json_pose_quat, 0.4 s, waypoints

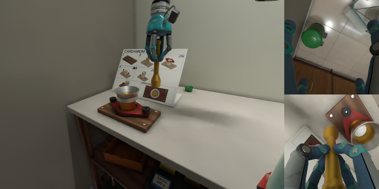R 425 -362 230, -1 3 -100, 93 38 0, 12, tips 0 -12 122, 13 0 123, 0 13 123, -13 0 122. L 352 319 320, 0 0 -100, 0 -100 0, 126, tips 0 73 123, 73 0 123, 0 -73 123, -73 0 123. Base. Head -40 23. Camera 148 -60 258, 71 -59 -39, -64 -77 0
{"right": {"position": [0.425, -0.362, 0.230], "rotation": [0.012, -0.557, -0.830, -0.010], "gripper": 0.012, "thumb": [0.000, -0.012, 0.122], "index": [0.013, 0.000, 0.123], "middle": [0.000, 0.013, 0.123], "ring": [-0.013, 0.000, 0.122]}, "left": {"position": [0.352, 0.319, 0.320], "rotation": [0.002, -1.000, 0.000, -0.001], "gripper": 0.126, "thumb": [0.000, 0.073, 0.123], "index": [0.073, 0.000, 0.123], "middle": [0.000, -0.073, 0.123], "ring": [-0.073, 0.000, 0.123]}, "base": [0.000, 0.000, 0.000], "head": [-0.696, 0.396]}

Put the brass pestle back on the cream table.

{"right": {"position": [0.382, -0.422, 0.158], "rotation": [0.008, -0.557, -0.830, -0.006], "gripper": 0.000, "thumb": [0.000, 0.018, 0.098], "index": [-0.028, 0.000, 0.083], "middle": [0.000, -0.028, 0.083], "ring": [0.026, 0.000, 0.085]}, "left": {"position": [0.353, 0.319, 0.320], "rotation": [0.000, -1.000, 0.000, 0.000]}, "head": [-0.687, 0.395]}
